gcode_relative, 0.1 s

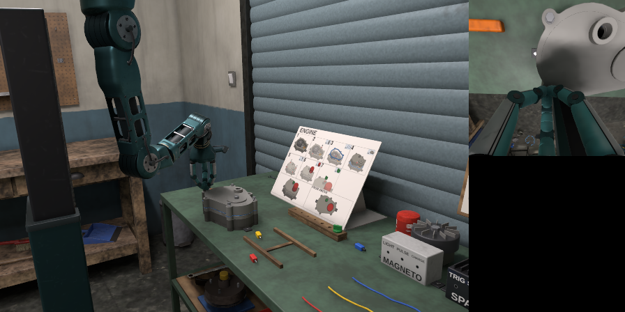R 372 196 106, 0 -1 -100, -47 -88 1, 0, tips 0 -7 153, 6 3 153, -4 3 150. Base. Camera -109 -996 520, 44 87 -24, 89 -46 -5

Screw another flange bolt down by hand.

G91 G1 X0.5 Y0.4 Z5.5 A0.0 B0.0 C-2.2 S28.7
M100 (thumb) 0.0 1.1 -1.5
M100 (index) -1.0 -0.5 -1.5
M100 (middle) 0.5 -0.5 -1.0
